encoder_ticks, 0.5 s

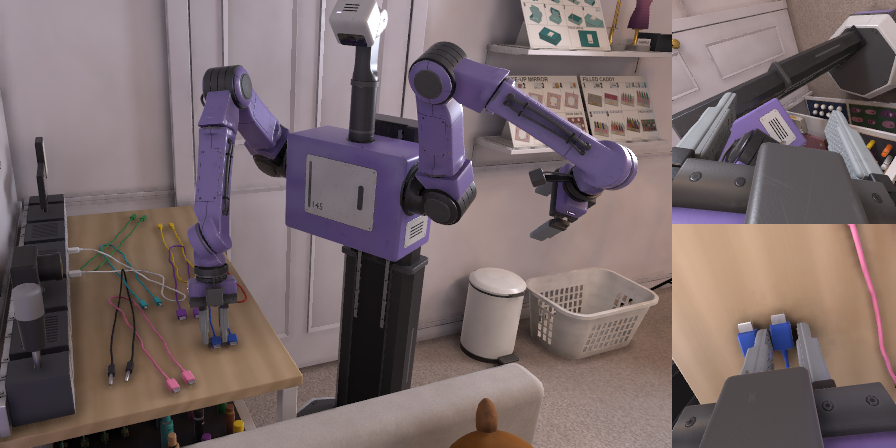R joints 137 -7 22 108 -4 -23 -19, 473 -56 19, 12 16 -98, 81 -59 0, 28. L joints 157 -6 -90 124 30 -119 63, 34 438 304, -48 -57 -67, 69 24 -69, 94. Torso joints 686. Base. Camera 1177 722 675, -77 -53 -36, -59 81 5
3611,1974,2296,3277,1998,1781,1829,28,3830,1984,1026,3462,2394,700,2763,94,686,0,0,2048

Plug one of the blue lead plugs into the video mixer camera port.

3615,1976,2296,3281,1998,1780,1829,0,3830,1985,1026,3462,2394,700,2763,94,686,0,0,2048
